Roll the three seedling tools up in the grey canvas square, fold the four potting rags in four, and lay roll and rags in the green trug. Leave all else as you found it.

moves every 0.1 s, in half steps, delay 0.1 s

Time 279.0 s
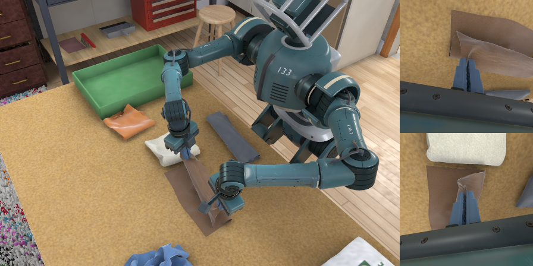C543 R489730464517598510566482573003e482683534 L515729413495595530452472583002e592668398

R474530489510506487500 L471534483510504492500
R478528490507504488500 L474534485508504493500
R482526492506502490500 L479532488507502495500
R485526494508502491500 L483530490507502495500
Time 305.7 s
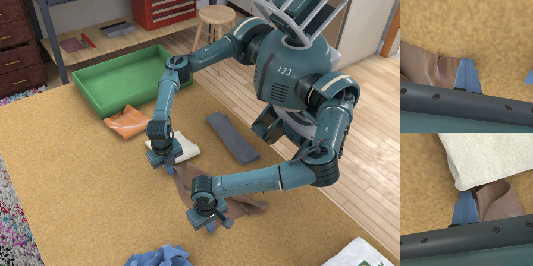C543 R477747462512599507586486549000e483688533 L509748406513599507414514451000e575671403

L502502501501500498500
hold
hold
R503486499497500505500 L500486500496500507500
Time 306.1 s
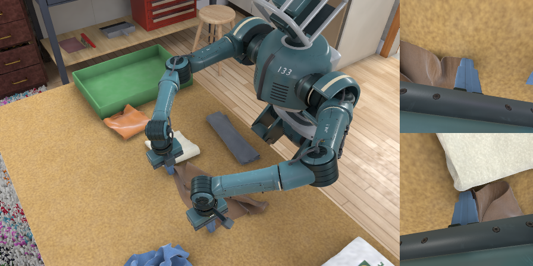C543 R477747463513599507586485549000e483688533 L509748407514599508414516451000e575671403

R504470498495500513500 L502472501493500512500
R501474498 L502476501494500510500
R500490500498500503500 L500490500
hold
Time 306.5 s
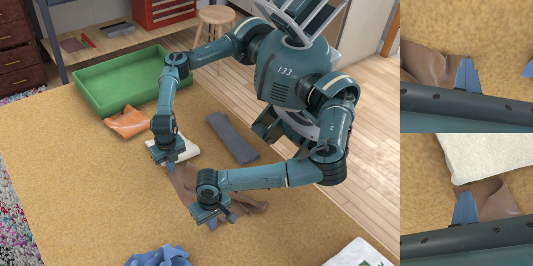C543 R478743462508600505586491550000e481685535 L510744407507600504414508450000e579669402

R500500500
R500500500500500500532 L500498500500500500532
R502496501498500503500 L502496501498500503500
R505492503496500507500 L504494505498500508500
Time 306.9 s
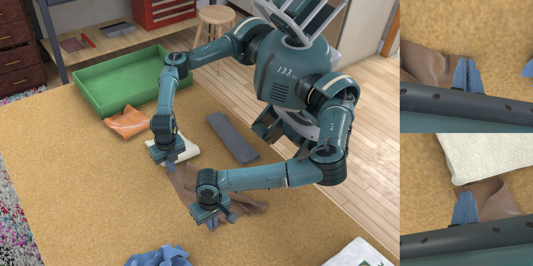C543 R477743462507600504586492550003e481685535 L510743407507600504414508450008e579669402

R507490504495500509500 L509492505498500508500
R507492504496500507500 L507492504496500507500
hold
R502500501 L502498501
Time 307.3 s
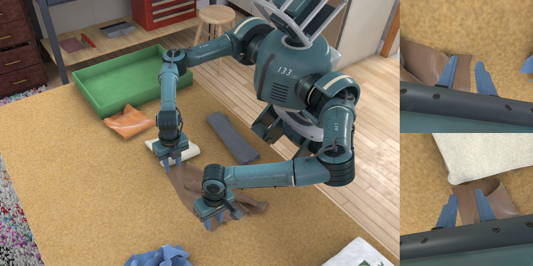C543 R479741463502600501587498550032e479684538 L511742408501600501413502450032e583667401

R503500499500500500500
hold
R500500500
R497502501 L500502500500500500496
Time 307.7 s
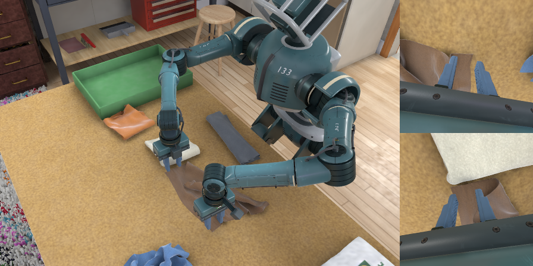C543 R479741463502600501587498550032e479684538 L511741408502600501413502450032e583667401

R490512497 L501512503
R486520492 L501520503
R491522492 L501522503
R495520497 L499520502
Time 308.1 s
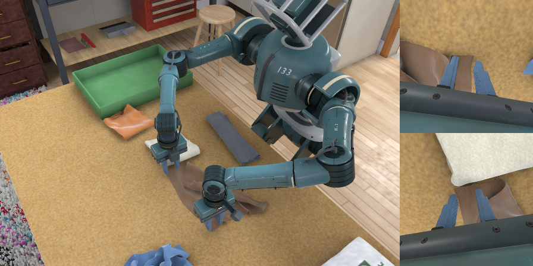C543 R477744462502600501587498550032e480685537 L511745408501600501413502450028e583669401

R497518501 L501518503
R498516499 L500514500
R500508500
hold
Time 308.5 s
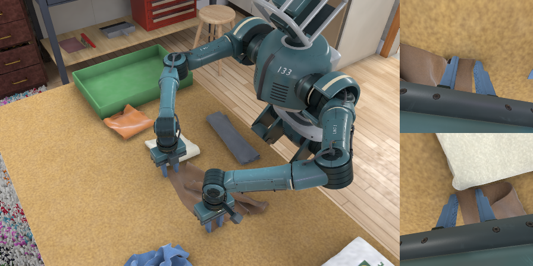C543 R477747462502600501587498550032e480687537 L511748408501600501413502450028e582670401

R500504500
hold
R500504500500500500497 L500502500500500500497
L500502500500500500496
R502504501501500498497
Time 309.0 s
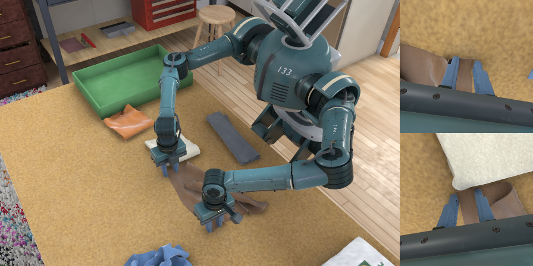C543 R476747462501600500587499550029e480687537 L511748408502600501413502450024e582670401

L500502500500500500497
R503504502500500500497
L501502498500500500497
R502502501501500498497
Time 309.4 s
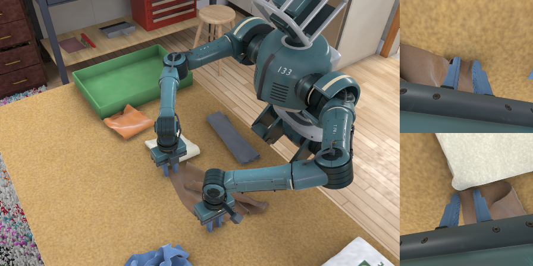C543 R477747462501600500587499550024e480687537 L511747408502600501413502450019e582670401

L500504500500500500497
R500504500501500498497
L498502499500500500497
R500504500500500500497
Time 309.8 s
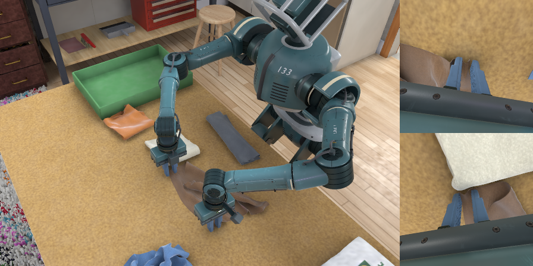C543 R477747462502600501587498550019e480687537 L512747408502600501413502450014e583670401

L500504500500500500497
R502502501500500500497
L500502500499500502497
R500504500501500498497
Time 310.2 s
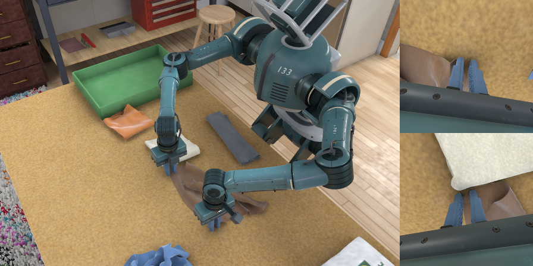C543 R477747462501600500587499550014e480687537 L512747408502600501413502450007e583670401

L498504499500500500497
R500502500500500500497
hold
R500504500500500500497
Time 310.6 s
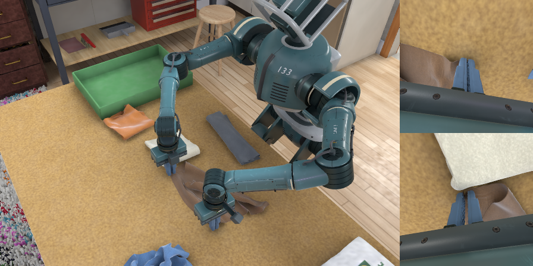C543 R477747462502600500587498550007e480687537 L511747408501600501413502450002e583670401

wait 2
L500504500
hold
R502502501 L502504501
hold
R502504501
L503504502
R503502502
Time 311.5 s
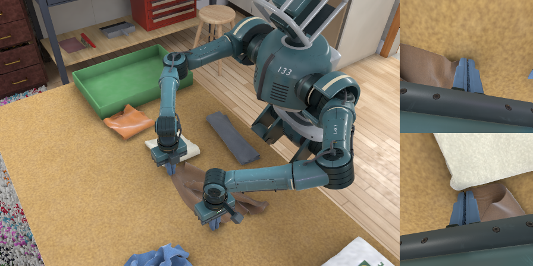C543 R477747462501600500587499550002e480687537 L512747408501600501413501450002e583670400

hold
R502504504 L503504502
hold
R503504502 L503504502
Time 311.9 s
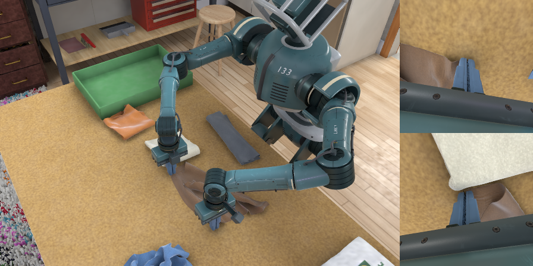C543 R478747463501600500587499550002e480687538 L512747409501600501413501450002e583670400

L504504500
R503502502 L506504501
hold
R503504502
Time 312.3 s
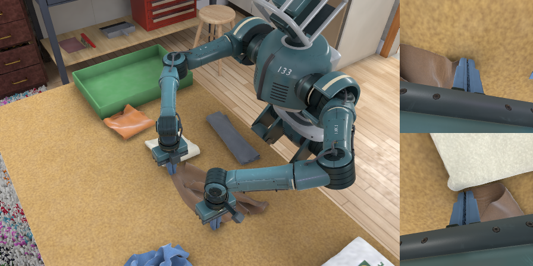C543 R478747463501600500587499550002e480687538 L512747409501600501413501450002e584670400

L503504502
R503504502
L504504500
L504504500e499492502
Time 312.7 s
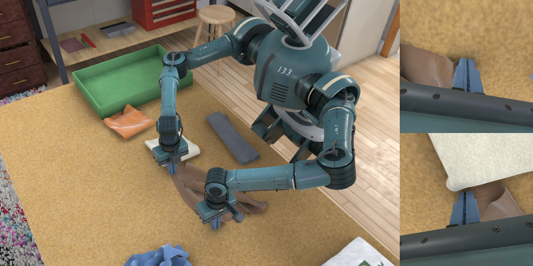C543 R478747463501600500587499550002e480687538 L512747409501600501413501450002e584670400

Le499492502
hold
hold
R503494502501498503500 L503496502500502500500
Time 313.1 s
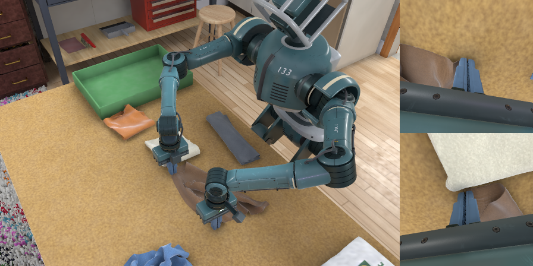C543 R478747463501600500587499550002e480687538 L513747409501600501413501450002e584668400

R504484500500496504500 L503486502496502502500
R504474500497494505500 L502474501497504505500
R506466501497494505500 L502466501497504505500
R507460500497492505500 L503462502497506505500
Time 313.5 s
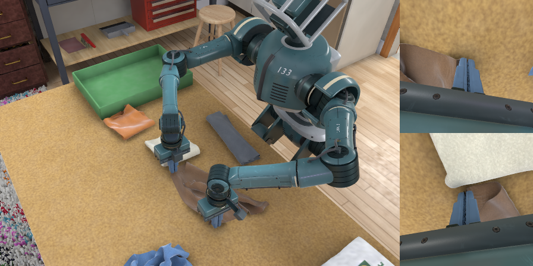C543 R479744463499600499585501552002e479685539 L513744409499600499412499452002e586667400

R507454500496490507500 L504454500495506509500
R510444503496486511500 L504444500494508510500
R512436503495486513500 L506436501492510509500
R515428502495484513500 L511430502492510509500
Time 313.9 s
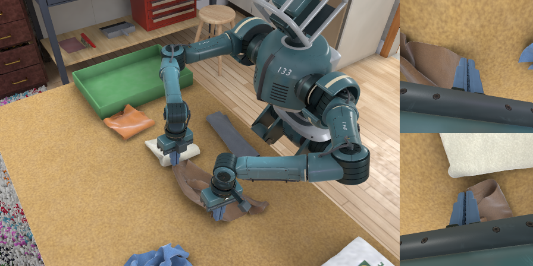C543 R481732464491600495580510560002e478677541 L514732409491600495410490457002e593662399

R514424504496484511500 L511426502493510512500
R514420504495486513500 L511420502491510511500
R514418504496486514500 L512418503491510511500e535474504
R516414505496484514500 L512416503490510513500
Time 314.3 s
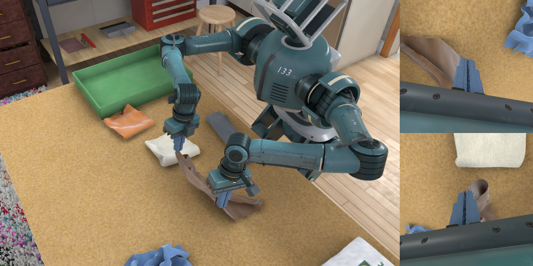C543 R484717464484598490572518567002e478670543 L516718410484598491408482464002e599659399

R518414506495484516500 L514414504490508513500
R518414506495486516500 L516414505490508513500
R519416507498486515500 L518416508491510511500
R525416508498486515500 L523418509489510510500
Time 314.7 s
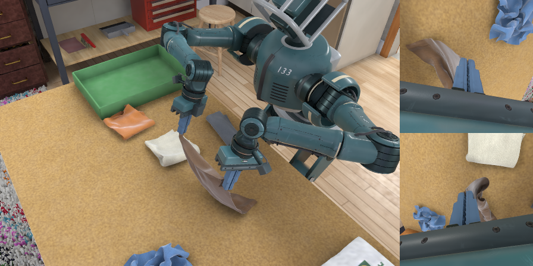C543 R488696465473595484560530574002e480657544 L520697411472595484409469473002e609654401

R531416511496490514500 L528418512490508508500e532480509
R533416515497492512500e525430512 L534418513490508508500
R537424517497492512500e532420521 L537424517490510508500
R538442518497492512500e531430523 L538442518490508508500
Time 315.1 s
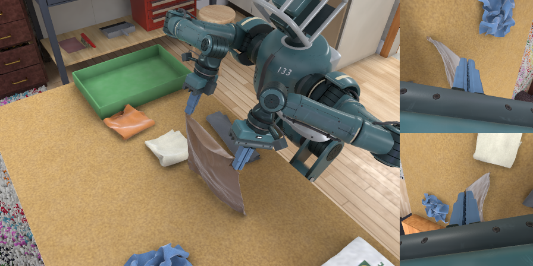C543 R495678468464591480550537578002e485642547 L527678413465591479410461482002e616651402

R540462519498492511500e522454518 L539462520490506508500
R539480520499494506500e514472513 L539482520495504504500
R538494522e513476514 L538496522
R540500523e518470517 L540502523
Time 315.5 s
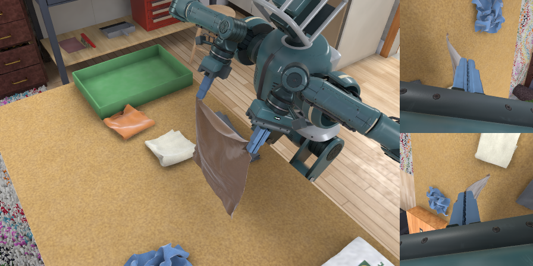C543 R504671473459588476544541580002e489634550 L535671418459588477411456488002e622652403

R541500524e516474512 L541500524
R541500524e512482507 L543500525
R538502522e516480509 L540502523
R524500514e512484507 L524502514
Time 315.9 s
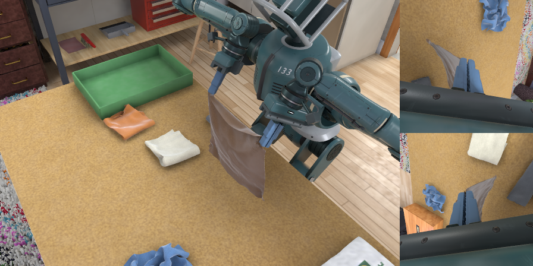C543 R513671478459588477544541580002e493629553 L545671423459588477411456488002e628655403

L507500504500502500500
R500500500
hold
hold
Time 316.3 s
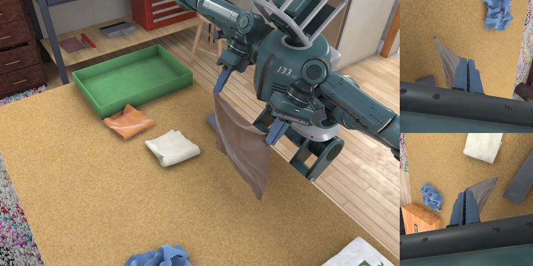C543 R515671479460588477544541580002e493628553 L546671424459588477411456489002e628656403

hold
L500500500
hold
hold
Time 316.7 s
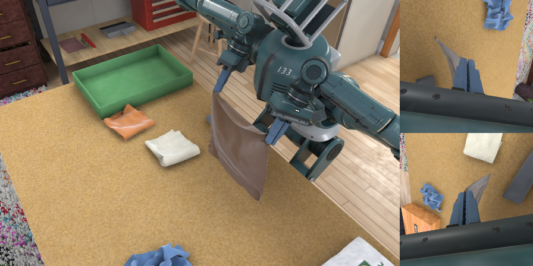C543 R515671479460588477544541580002e493628553 L546671424459588477411456488002e628656403

hold
hold
hold
hold
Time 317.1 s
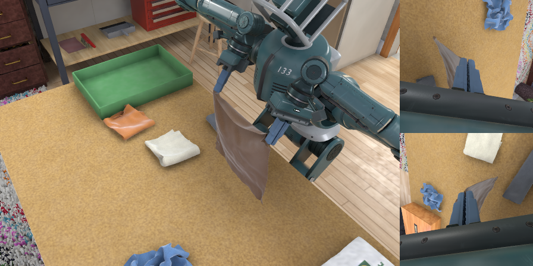C543 R515671479460588477544541580002e493628553 L546671424459588477411456488002e628656403

hold
hold
hold
hold
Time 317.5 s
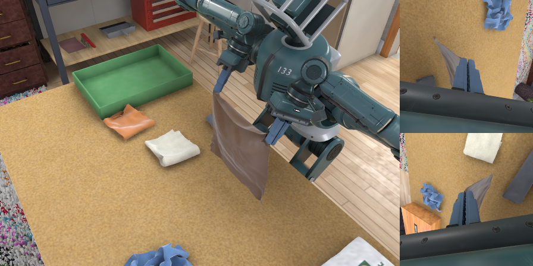C543 R515671479460588477544541580002e493628553 L546671424459588477411456488002e628656403

hold
hold
hold
hold
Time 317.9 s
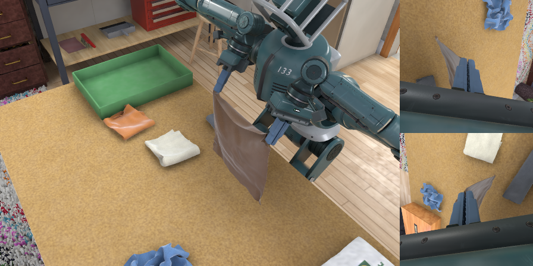C543 R515671479460588477544541580002e493628553 L546671424459588477411456488002e628656403

hold
hold
hold
hold
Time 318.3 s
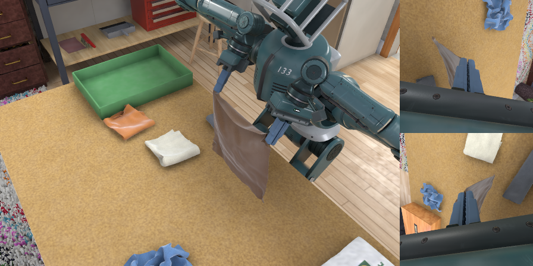C543 R515671479460588477544541580002e493628553 L546671424459588477411456488002e628656403

hold
hold
hold
hold
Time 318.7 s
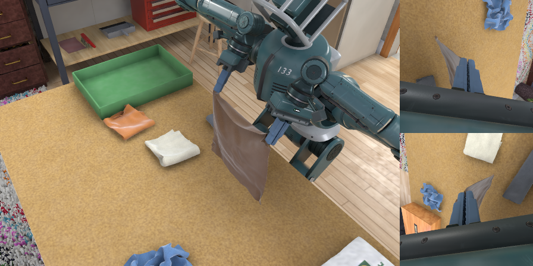C543 R515671479460588477544541580002e493628553 L546671424459588477411456488002e628656403

R511518504 L510514506
R520534509 L522528510
R522538510 L523532511
R518536508 L518532508
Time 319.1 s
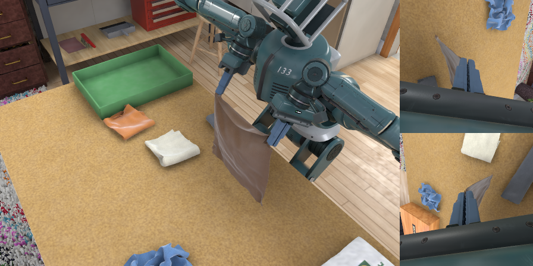C543 R517674480460588477544541580002e493629552 L549674425459588477411456488002e630658403

R515536506500500500500 L512532507
R511534504 L509532505
R505532503 L507532504
R502528501 L503530502
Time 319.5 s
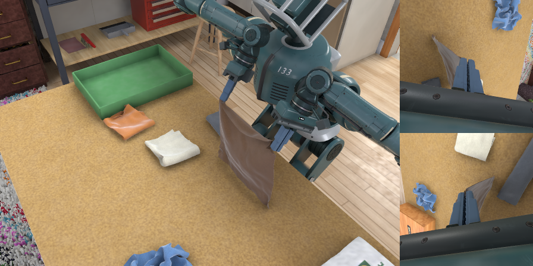C543 R521683482459588477544541580002e492630550 L552682427459588477411456488002e634664403

R497524498 L497526498
R489522496 L488520493
R477520489 L478518487
R467516481 L469518482
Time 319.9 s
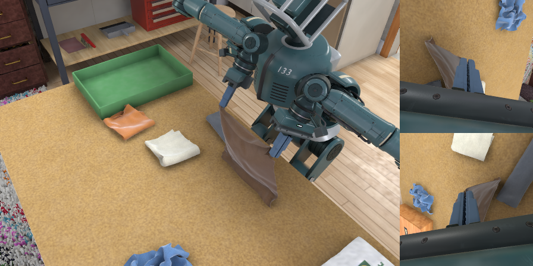C543 R520688481459588477544541580002e491632550 L551687426459588477411456488002e634666403

R464516479 L464518479
R464520479 L464518479
R464522479 L464520479
R462524478 L462522478
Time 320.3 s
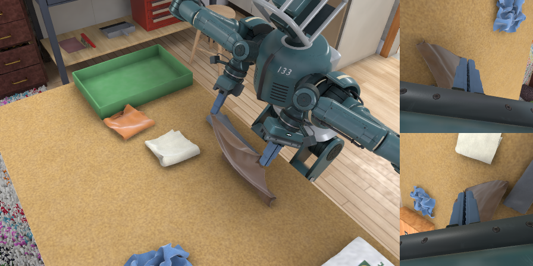C543 R511692476460588477544541580002e488637549 L543692422460588477411456488002e629664401

R460524477 L462524478
R459526479 L460524477e479488497
R460524477 L459524476
R460524477 L459524476
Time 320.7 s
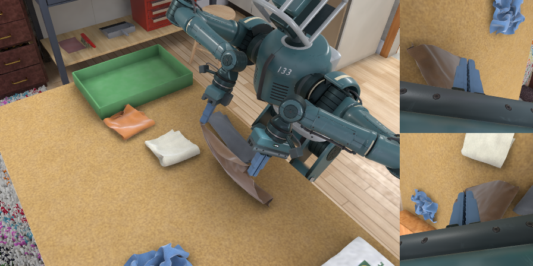C543 R504697472460588477544541580002e486641548 L535697417460589477411456489002e626663401

R459524476 L459524476
R456524477 L457522475
R455524474 L457522475
R455524474 L455524474
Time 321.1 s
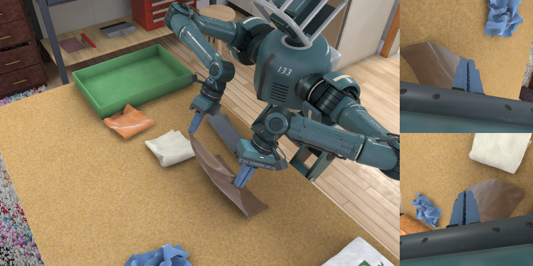C543 R493703466460588477544541580002e483647546 L524702411460588477411456489002e617661399

R457522475 L455522474
R455522474 L457520475e468488500
R457520475 L457520475
R459518476e500512488 L459518476
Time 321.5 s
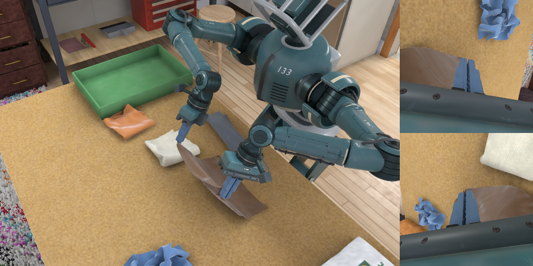C543 R483708460460588477544541580002e482651544 L515707405460589477411456489002e609659399

R458516478 L459516476
R460516477 L460514477
R462516478 L460514477
R462514478 L462512478
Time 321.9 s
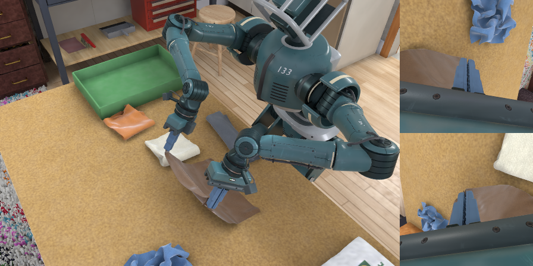C543 R475711456459588477544541580002e482654542 L507711401460589477411456489002e603659399

R462512478 L462512478499498502500
R465510480 L465512480
R479506488 L479506488
R493502496 L493502496
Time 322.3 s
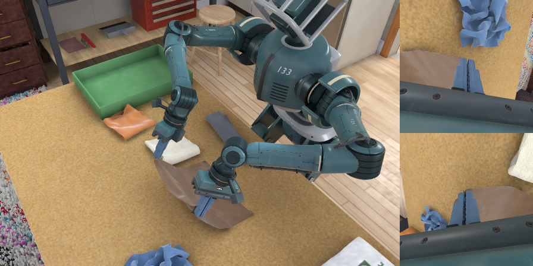C543 R467714451459588477544541580002e483658538 L499714396459588477411456488002e596660400

L500498500
hold
hold
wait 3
R516502509498502499500 L516504509502498501500
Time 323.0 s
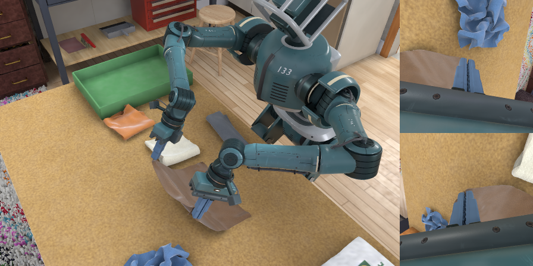C543 R466715450459588477544541580002e483658538 L498714396459588476411456488002e595660400

R531504518498504499500 L531510518
R538504522498504499500 L538514522502496501500
R538508522497504501500 L537516524502496501500
R538514522496502502500 L539518525500498504500e536504498
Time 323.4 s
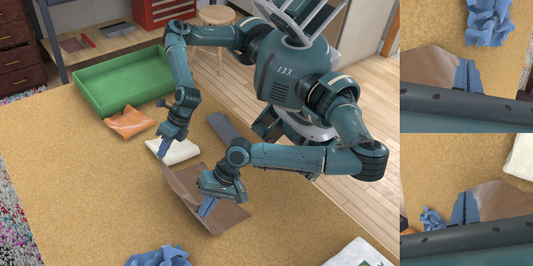C543 R473715454459588476546542578002e482656541 L504716400459588477412455486002e602661399

R540518523497502505500 L540518526497500505500
R541520524497500505500 L541520524497500505500
R541524524496500507500e502494501 L540524523497500505500
R540528523498500508500e504494498 L539528525496500507500
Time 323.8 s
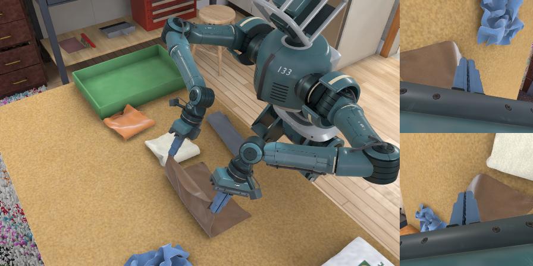C543 R481719459456586474545546577002e481656543 L512719404456586475414452486002e608663398

R539528520498500508500 L537530524495500509500
R537530519495500509500 L536532521495500509500
R536534518495500509500 L535534520496500507500
R533536519496500507500e485562494 L532534521496500507500
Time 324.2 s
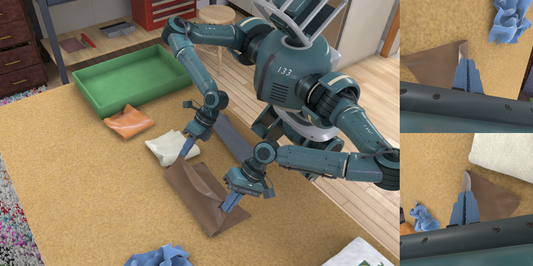C543 R490726464450582471542552575002e482656541 L521727410450582471417445488002e618670398

R529534517496500507500e475606499 L528534519495500509500
R523532516496500507500e481606501 L525532517496500507500e527526502
R521530512496500507500e491588499 L524528514499500506500
R520530509496500507500e501574498 L522528513497500505500
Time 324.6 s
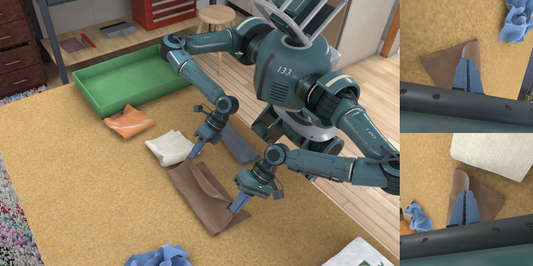C543 R496733467446578469539556573002e478677541 L527734414446578469420441490002e624675399

R517528510497500505500e503564499 L520528514497500505500e517522503
R516528509499500506500e506558497 L517528510497500505500e518526506
R512524507499500506500e505546499 L514524508497500505500
R507514504e502522501 L509512505
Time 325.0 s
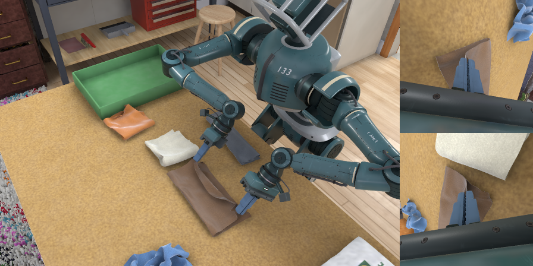C543 R500739469443575467537559572002e479690541 L531740416443575467423437491002e627679399

R502506501e503510499 L503504502
Re500502500
hold
hold
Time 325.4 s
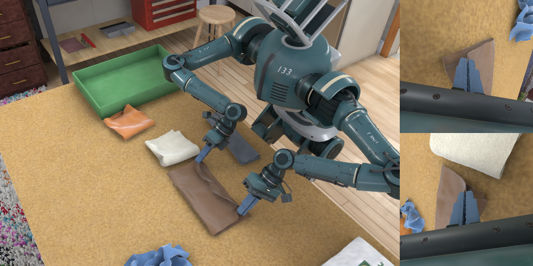C543 R500740470442575467536560572002e479691541 L532741417442575467423437491002e627679399

R500500500503500495532 L500500500503500495532
R500502500507500488500 L500502500509498489500
R501502498509500480500 L499504502513496482500
R504504498511502477500 L499504502515496479500
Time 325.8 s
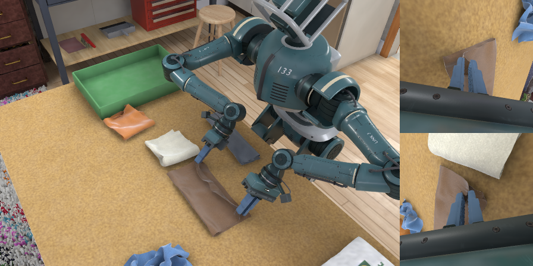C543 R500741470447579470540555574017e478691542 L532741417447579470420442488018e625678399

R503506499512502475500 L501506503516496477500
R504508500514502471500 L503508502517496475500
R504508500514504471500 L502508504518496473500
R506508501514504471500 L504508505518494473500
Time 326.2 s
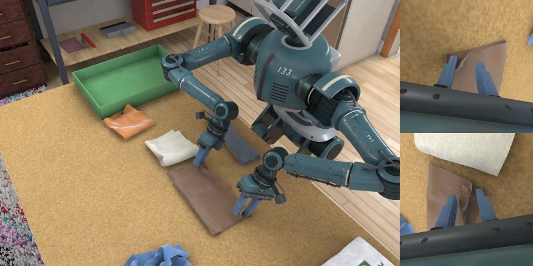C543 R501742469461589478549541577034e478692543 L532743417461589477412456480034e620676398

R510508503513504473500 L506506506517494475500
R511508504512504475500 L508506507517496475500e466484499
R511506504512504475500e502502497 L510506506515496474500
R510504506513504478500e501498498 L510504506513496478500
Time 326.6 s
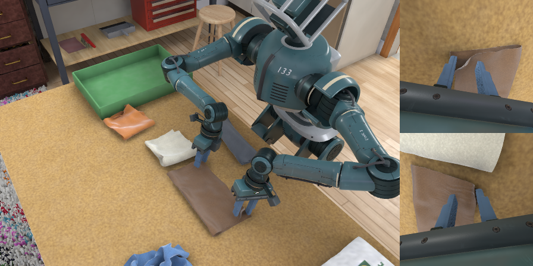C543 R503744470482598490559519579034e479694543 L534744419482598490406480472034e611672397

R507502504508502486500e502500497 L509502505508498486500
R503502502e501508503 L503502502
Re501502498
R500500500500500500500
